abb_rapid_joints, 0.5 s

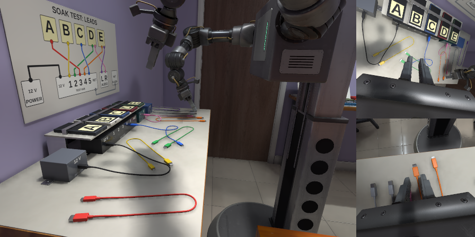R joints 93 20 -124 99 -68 26 158, 394 -208 56, -49 -6 -87, -12 99 0, 25. L joints 119 51 -103 128 -65 0 -6, 505 235 304, 39 -28 -88, 0 -95 31, 16. Torso joints 732. Base. Camera 314 873 321, 15 -95 -29, -99 -16 2
T_ROB_R: MoveAbsJ [93.0,20.1,-123.8,98.9,-68.0,26.0,157.9], vmax, fine, tool0;
T_ROB_R: g_MoveTo 24.6;
T_ROB_L: MoveAbsJ [118.8,50.6,-103.1,128.4,-64.6,0.2,-6.0], vmax, fine, tool0;
T_ROB_L: g_MoveTo 15.8;
Set_torso [732.1];
Set_base [0.0,0.0,0.0];

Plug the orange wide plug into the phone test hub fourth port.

T_ROB_R: MoveAbsJ [88.5,20.3,-124.5,99.2,-66.3,21.9,158.2], vmax, fine, tool0;
Set_base [0.1,0.0,0.0];
